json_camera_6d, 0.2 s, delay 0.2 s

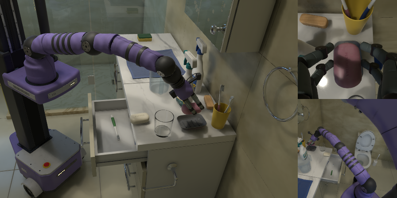R 196 24 1143, 54 57 62, 25 59 -77, 45, tips 18 -31 147, 18 31 147, -18 33 147, -18 -33 147. Camera 937, 6 -80 -60
{"arm": {"position": [0.196, 0.024, 1.143], "rotation": [0.804, -0.569, -0.174, 0.252, 0.590, -0.767], "gripper": 0.045, "thumb": [0.018, -0.031, 0.147], "index": [0.018, 0.031, 0.147], "middle": [-0.018, 0.033, 0.147], "ring": [-0.018, -0.033, 0.147]}}

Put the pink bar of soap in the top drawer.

{"arm": {"position": [0.186, 0.017, 1.136], "rotation": [0.804, -0.569, -0.174, 0.252, 0.590, -0.767], "gripper": 0.046, "thumb": [0.018, -0.031, 0.147], "index": [0.018, 0.031, 0.146], "middle": [-0.018, 0.018, 0.143], "ring": [-0.018, -0.016, 0.143]}}
